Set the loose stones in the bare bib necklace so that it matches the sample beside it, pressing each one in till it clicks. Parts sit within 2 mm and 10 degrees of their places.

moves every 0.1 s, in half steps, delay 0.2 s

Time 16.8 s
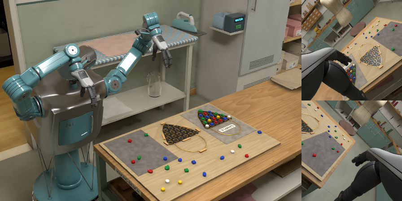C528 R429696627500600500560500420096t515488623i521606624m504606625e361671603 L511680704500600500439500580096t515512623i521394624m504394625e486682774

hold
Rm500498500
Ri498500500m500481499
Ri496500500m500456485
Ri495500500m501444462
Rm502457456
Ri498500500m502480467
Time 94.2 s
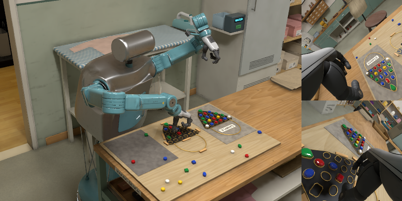C528 R537744641500600500586500552027t518516610i517572608m506543574e460678588 L576682708500600499435501576021t516478607i517428608m506456574e569682780

R469490380500532500500e421508478
R469494380500534500500e425512483
R469498380499534501500e431516486
R469500380499534501500e441518490
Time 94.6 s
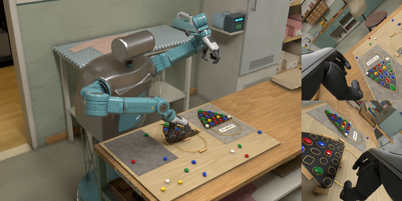C528 R531741618500600500595500532021t517521607i517572607m506543574e443678582 L576682708500600499435501576021t516478607i517428608m506456574e569682780

R469500380499534501500e445512494
R469500380500532500500e455514496
R472500380500532500500
R469502380499534501500
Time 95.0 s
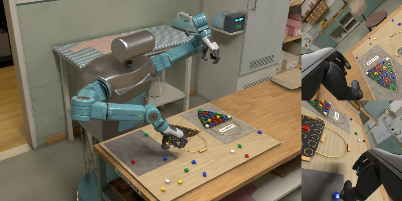C528 R524741593500600500600500507021t517521607i517572607m506543574e430681580 L576682708500600499435501576021t516478607i517428608m506456574e569682780

R469506380499534501500
R470510382499532499500e486510497
R472514386499532499500
R474516395497530500500
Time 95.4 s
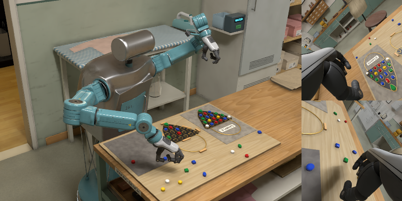C528 R518741568500600501599500483021t517521607i517572607m506543574e423685579 L576682708500600499435500576021t516478607i517428608m506456574e569682780

R480524415499528501500
R485530437499524501500
R491526464499518501500
R495514486
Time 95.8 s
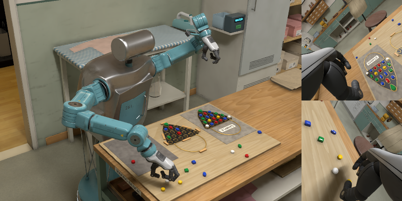C528 R512745546500600501593500462021t517521607i517572607m506543574e422688579 L576682708500600499435500576021t516478607i517428608m506456574e569682780

hold
hold
hold
R504514504500496500500t500504500i501495501
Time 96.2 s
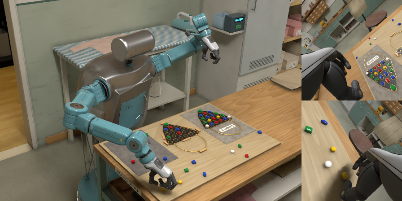C528 R511748541499600500589501455021t517521607i517572607m506543574e423689578 L576682708500600499435500576021t516478607i517428608m506456574e569682780

R505526509500494500500
R504526507500492500500t500504500i501495500
R503518503501492499500t500503500i500494500
R500510500500494497500i500495500
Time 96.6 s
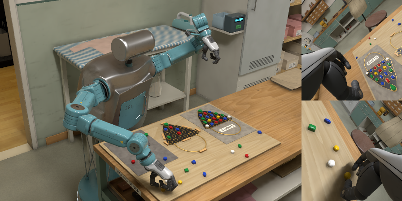C528 R511752542499600500591501458016t517524607i517568608m506543574e424690578 L576682708500600499435500576021t516478607i517428608m506456574e569682780

Rt500502500i500495500
Rt501503500i501494500
Rt501504500i501494500
Rt501504500i501494500
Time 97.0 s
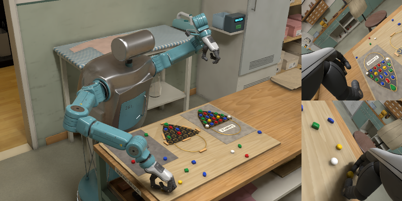C528 R511754542501600500592499461011t517527607i518562608m506543574e424691578 L576682708500600499435500576021t516478607i517428608m506456574e569682780

Rt500503500i500499500
Rt499501499i500498498
Rt500503498i501496497m500500498
Rt500504497i501494496m500500497
R500490500m500500497e506486500
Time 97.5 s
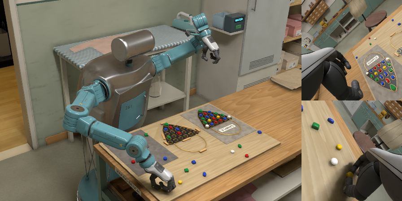C528 R511753542501600500592499461006t518530607i518559609m506543574e424691578 L576682708500600499435500576021t516478607i517428608m506456574e569682780

R500472500t500505498i501492497m500500497e501484501
R504462516500502500500i501492497m500500497e496488501
R506468547501508501500m500500497e486494502
R512478580499514501500
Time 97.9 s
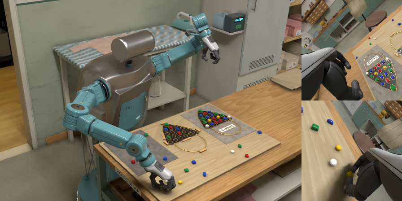C528 R512751542501600500592500461005t518531607i518559608m506543571e424689578 L576682708500600499435500576021t516478607i517428608m506456574e569682780

R520486608499516501500m500500497
R521490624500518500500
R521494626501520499500
R521498626501522499500m500500497e540472504
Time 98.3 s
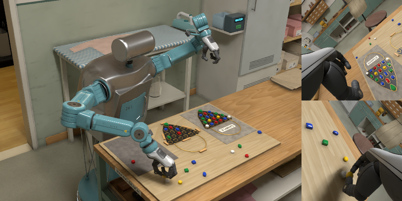C528 R514746558500600499588500453005t518531607i518559609m506543567e421687579 L576682707500600499435500576021t516478607i517428608m506456574e569682780

R522500628503522500500e561470506
R522500628503522500500e576466510
R521502626501520501500m500501499e590468516
R521500626500520500500e603464527
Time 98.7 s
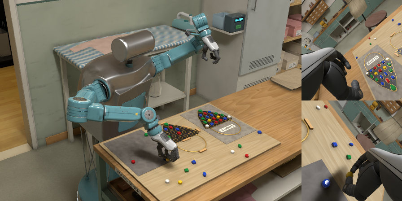C528 R518745584500600499581500441005t518531607i518559609m506543564e429681580 L576682708500600499435500576021t516478607i517428608m506456574e569682780

R521502629501522499500
R521502629503522500500
R521506626501520501500e623482563
R521508615500518500500e613482572
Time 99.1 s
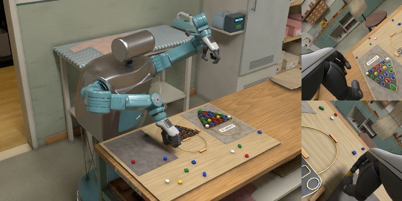C528 R523745611500600499571499429005t518531607i518559609m506544563e450675585 L576682708500600499435500576021t516478607i517428608m506456574e569682780

R517512599501514499500
R510518568503510500500
R503528530
R503524506
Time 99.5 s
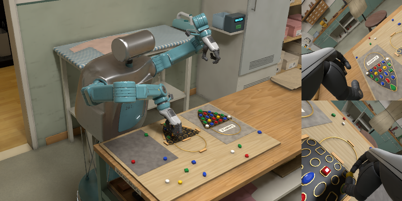C528 R527747636500600499561499421005t518531607i518559609m506544563e474672599 L576682708500600499435500576021t516478607i517428608m506456574e569682780

hold
hold
R500500500
hold
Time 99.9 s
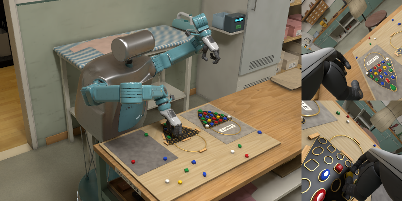C528 R528751639500600500559500419005t518531607i518559609m506544563e478674602 L576682707500600499435500576021t516478607i517428608m506456574e569682780

hold
R500502500
R500504500500498500500
R500508500
R500512500
R500510500
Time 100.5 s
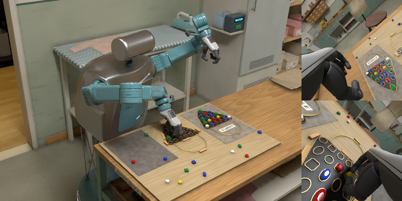C528 R528751640500600500560500420005t518531607i518559609m506544563e479675602 L576682708500600499435500576021t516478607i517428608m506456574e569682780

hold
hold
R500502500t500502498i501496498
R500500500t500500501i500499500
R500498500t500499500i500501500
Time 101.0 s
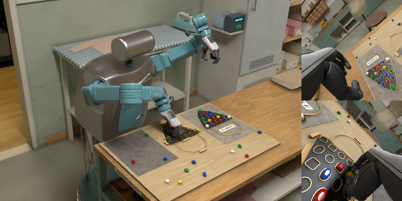C528 R528752639500600500560500420005t518531607i518559609m506544563e479675602 L576682708500600499435500576021t516478607i517428608m506456574e569682780

R500496500t500498500i500502500
R500488500t500497500i500502500
R501480499t500497500i500503500
R510484485i499505499m500499504
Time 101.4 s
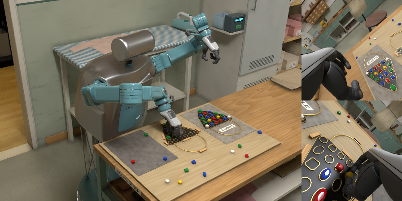C528 R528752640500600501560501420007t518530607i518560609m506544563e479675601 L576682708500600499435500576021t516478607i517428608m506456574e569682780

R520500475t500501499m500499507
R516528485i500502499m500499508e506510500
R504546502m500500506e520520509
R497540506m500500504
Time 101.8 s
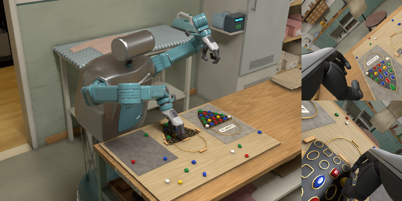C528 R530750636500600501560501420011t518528607i517565608m506543568e477674600 L576682707500600499435500576021t516478607i517428608m506456574e569682780

R500536500499500501500t502498503
hold
Rt504495507
Rt504494508
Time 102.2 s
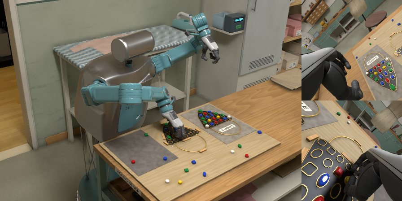C528 R530752638500600500560500420006t515533600i518565608m506543573e478675601 L575682708500600499435501576021t516478607i517428608m506456574e569682780

R502512493t504487510i499506500m500501501
R502482490t504486509i499507499
R499460484500494500500t504485508
R492452480499486499500t502488504
R484458460499478499500t499499499i500501500
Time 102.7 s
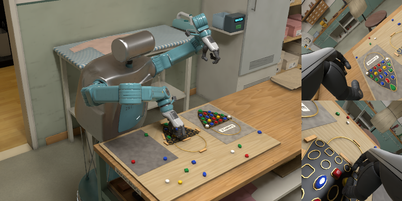C528 R530751636499600501560501420016t517526606i517569608m506544574e477675601 L576682707500600499435500576021t516478607i517428608m506456574e570683780

R478472436500472500500t498504497e411490447
R474482414500468500500t498506497e390502439
R467490404500466500500
R466498400500464500500t499502499
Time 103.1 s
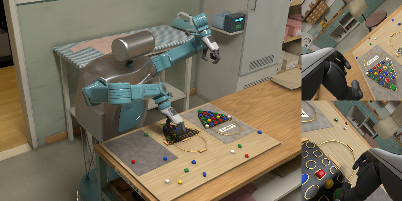C528 R528742628500600500571500430025t518518608i517572607m506544574e464671593 L576682708500600499435500576021t516478607i517428608m506456574e569682780

R467502396500464500500
R467508402500466500500e389536476
R470516410497468500500
R478526430497470500500
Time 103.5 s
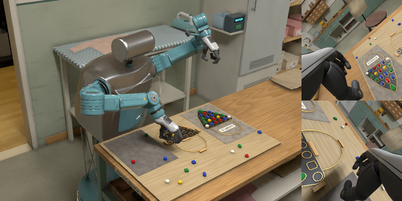C528 R521741608500600501587500450021t517522606i517572607m506544574e438678581 L576682707500600499435500576021t516478607i517428608m506456574e569682780

R484534454500472500500
R491530476500480500500
R497516489
hold
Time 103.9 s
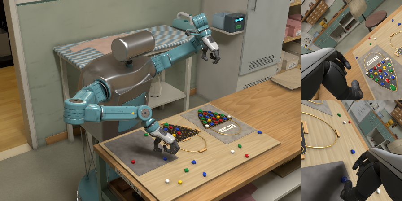C528 R516746593500600500596500470021t517522606i517572607m506544574e423685579 L576682708500600499435500576021t516478607i517428608m506456574e569682780

R500500500
hold
R501502501t500502500i500498500
R503512506t500504500i500495500
R503524509
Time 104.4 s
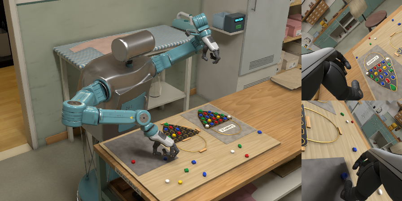C528 R515748591500600500597500474021t517522606i517572607m506544574e422686579 L576682708500600499435500576021t516478607i517428608m506456574e569682780

R501526507500502500500t501503500i501496500
R498518504t501502500i501496500
R499508501i501496500
R500504500t500502500i500496500
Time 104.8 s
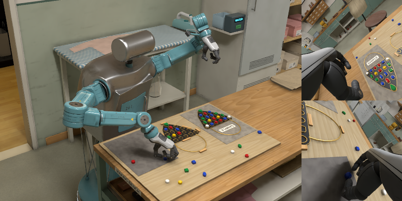C528 R516752592500600500596500473015t517526606i517567607m506544574e423688579 L576682708500600499435500576021t516478607i517428608m506456574e569682780

Rt500503500i500496500
Rt500504500i500496500
Ri500496500
Rt500503500i500496500
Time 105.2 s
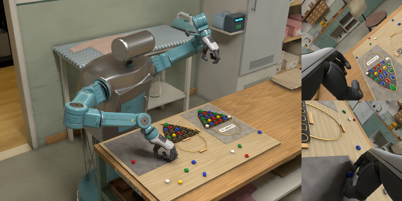C528 R515753593500600500596500473010t517528606i518563607m506544574e423688579 L576682708500600499435500576021t516478607i517428608m506456574e569682780

Rt500501500i500500501
Rt500500499i500499499
Rt501502498i501497498m500500497
R500490500t501504498i501495497
R500472500m500500497
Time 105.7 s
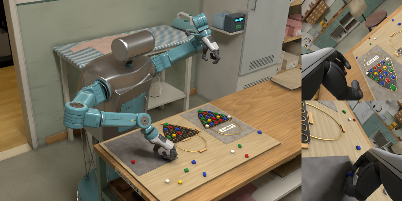C528 R515753593500600500596500473006t517531606i518561608m506544574e423688579 L576682708500600499435500576021t516478607i517428608m506456574e569682780

R502464517500506500500t500505499i501494498m500500497
R509468547500514500500t500505498m500500497e528470506
R519480581500524500500m500500497
R526488608500530500500m500500497
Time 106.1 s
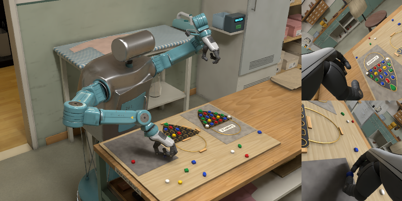C528 R516748594500600500596500472005t518532606i518560607m506544570e423686579 L576682708500600499435500576021t516478607i517428608m506456574e569682780

R528494622500532500500
R526496627500536500500i501493497m500500497e643458543
R528498628500538500500e655458568
R528500628500538500500m500500497e653470586
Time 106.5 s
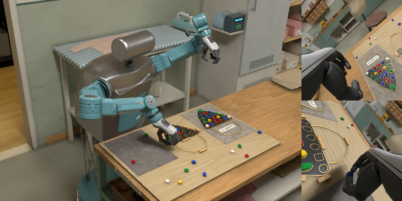C528 R520745614500600500589500453005t518532606i518560608m506544567e442679582 L576682708500600499435500576021t516478607i517428608m506456574e569682780

R528504628503536500500e643482604
R526506627503534500500
R524508618500532500500
R520514600500528500500
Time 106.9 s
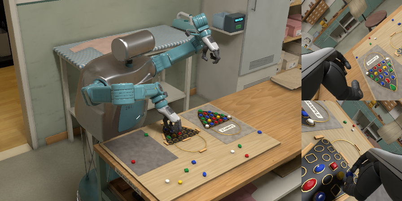C528 R526745641500600500573500431005t518532607i518560608m506544564e474672599 L576682708500600500435500576021t516478607i517428608m506456574e569682780

R514520567501518499500e555534561
R506526530501508499500e531548518
R503524506e514544495
R500512500
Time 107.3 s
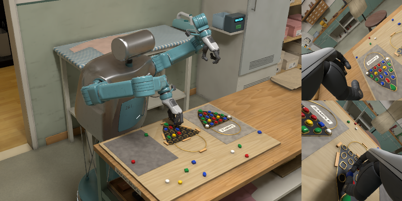C528 R530748662500600500558500418005t518532607i518560608m506544563e492676618 L576682708500600499435500576021t516478607i517428608m506456574e569682780

hold
R500500500500500500500
hold
hold
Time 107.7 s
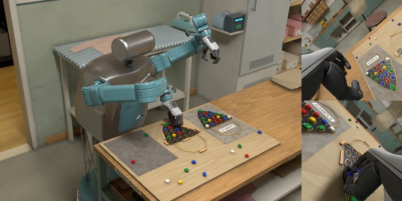C528 R530751663500600500557500418005t518532607i518560608m506544563e494681618 L576682708500600499435500576021t516478607i517428608m506456574e569682780

R501502499e500508494
R501504499500498500500e502518493
R501510499e503526492
R500512500e503522494
